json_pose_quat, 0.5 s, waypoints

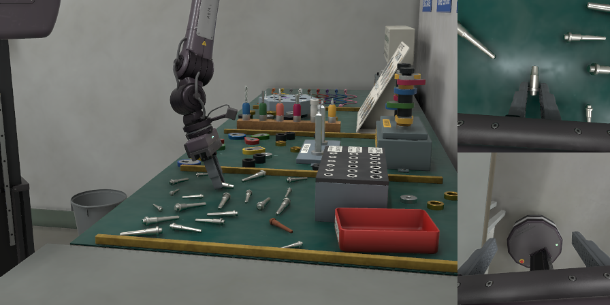R 404 -215 1004, 0 0 -100, -41 -91 0, 110. L 190 461 921, 24 24 -94, 70 -71 0, 17. Base. Camera 1348 -226 1311, -83 51 -23, 53 85 -1
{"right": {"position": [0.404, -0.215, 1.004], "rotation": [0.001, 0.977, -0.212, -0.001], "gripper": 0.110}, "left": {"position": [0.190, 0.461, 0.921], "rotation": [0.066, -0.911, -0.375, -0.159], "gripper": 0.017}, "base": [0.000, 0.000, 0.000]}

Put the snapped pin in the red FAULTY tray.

{"left": {"position": [0.249, 0.466, 0.974], "rotation": [0.063, -0.915, -0.365, -0.159], "gripper": 0.000}}
